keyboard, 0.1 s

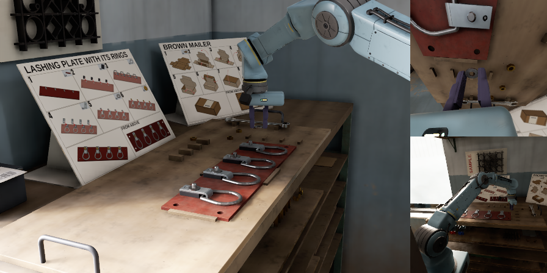R 130 298 1214, 1 100 0, -99 1 14, 23. Base. Camera 1187, 0 26 96, 100 2 0

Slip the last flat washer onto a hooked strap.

> a8 s17 q6 x23
